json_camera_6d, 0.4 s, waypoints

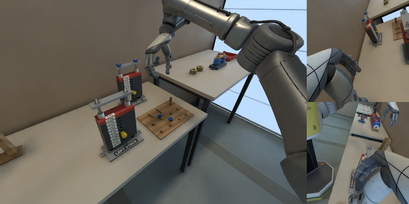R 33 -118 532, 20 92 34, -89 31 -32, 41, tips 14 22 134, 25 79 135, 7 80 135, -11 44 72. L -501 -18 364, 0 81 58, -24 57 -79, 62, tips 12 -12 134, 26 -90 135, 7 -90 135, -11 -43 71. Base. Head -11 36. Camera 572, 0 -81 -59
{"right": {"position": [0.033, -0.118, 0.532], "rotation": [0.405, 0.236, -0.883, -0.892, 0.315, -0.325], "gripper": 0.041, "thumb": [0.014, 0.022, 0.134], "index": [0.025, 0.079, 0.135], "middle": [0.007, 0.080, 0.135], "ring": [-0.011, 0.044, 0.072]}, "left": {"position": [-0.501, -0.018, 0.364], "rotation": [0.970, 0.140, -0.200, -0.244, 0.566, -0.787], "gripper": 0.062, "thumb": [0.012, -0.012, 0.134], "index": [0.026, -0.090, 0.135], "middle": [0.007, -0.090, 0.135], "ring": [-0.011, -0.043, 0.071]}, "base": [0.000, 0.000, 0.000], "head": [-0.191, 0.625]}

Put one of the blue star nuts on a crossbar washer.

{"right": {"position": [0.033, -0.118, 0.530], "rotation": [0.402, 0.236, -0.885, -0.892, 0.318, -0.320], "gripper": 0.041, "thumb": [0.014, 0.022, 0.134], "index": [0.025, 0.079, 0.135], "middle": [0.007, 0.079, 0.135], "ring": [-0.011, 0.044, 0.072]}, "left": {"position": [-0.500, -0.018, 0.362], "rotation": [0.970, 0.140, -0.200, -0.244, 0.567, -0.787], "gripper": 0.061, "thumb": [0.012, -0.012, 0.134], "index": [0.026, -0.090, 0.135], "middle": [0.007, -0.091, 0.135], "ring": [-0.011, -0.043, 0.071]}, "base": [0.012, -0.002, 0.000], "head": [-0.191, 0.625]}
